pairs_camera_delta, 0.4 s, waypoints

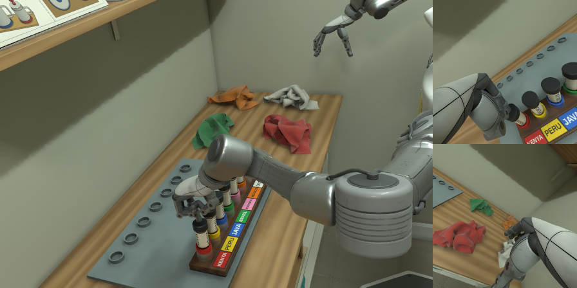R 435 -339 1522, 12 87 49, -86 -15 48, 104, tips 9 -10 133, 25 112 135, 7 113 135, -11 113 131. L -45 182 1001, 12 86 49, 93 8 -37, 0, tips 22 -47 87, 19 -50 134, 7 -47 81, -11 -43 71. Base. Camera 1602, -12 -86 -49

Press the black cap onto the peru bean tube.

R: position x=+0 y=-1 z=+0 rotation rx=+0.1 ry=-0.1 rz=+0.1 | L: position x=+19 y=-31 z=+40 rotation rx=-0.2 ry=+0.1 rz=+0.0 thumb thumb_x=+0 thumb_y=-1 thumb_z=+1 index index_x=+0 index_y=-1 index_z=+0 middle middle_x=+0 middle_y=+1 middle_z=+1 ring ring_x=+0 ring_y=+0 ring_z=+0 | base forward=+0 left=+0 turn_left=+0.0
